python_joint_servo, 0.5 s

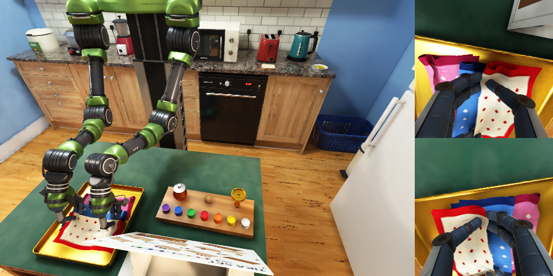R joints -14 32 73 -12 -68 -162, 703 -89 829, -3 0 -100, -100 7 3, 6, tips 0 -12 144, 12 11 145, -12 11 145. L joints -16 33 71 -14 -68 -159, 702 65 829, -2 0 -100, 100 7 -2, 7, tips 0 13 144, 12 -12 146, -12 -12 146. Torso joints 561. Base. Camera 1037 466 1534, -77 -11 -63, -14 99 0
right.servo_j([-0.241, 0.560, 1.268, -0.205, -1.186, -2.822])
right.gripper.move(0.006)
right.move_thumb(0.000, -0.012, 0.144)
right.move_index(0.012, 0.011, 0.145)
right.move_middle(-0.012, 0.011, 0.145)
left.servo_j([-0.283, 0.574, 1.244, -0.238, -1.183, -2.768])
left.gripper.move(0.007)
left.move_thumb(0.000, 0.013, 0.144)
left.move_index(0.012, -0.012, 0.146)
left.move_middle(-0.012, -0.012, 0.146)
torso.move(0.561)
base.move(0.000, 0.000, 0.000)

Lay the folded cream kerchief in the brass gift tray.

right.servo_j([-0.240, 0.562, 1.278, -0.190, -1.249, -2.832])
right.gripper.move(0.021)
right.move_thumb(0.000, -0.020, 0.146)
right.move_index(0.012, 0.019, 0.147)
right.move_middle(-0.012, 0.018, 0.147)
left.servo_j([-0.282, 0.578, 1.253, -0.220, -1.247, -2.780])
left.gripper.move(0.020)
left.move_thumb(0.000, 0.020, 0.146)
left.move_index(0.012, -0.019, 0.147)
left.move_middle(-0.012, -0.018, 0.147)
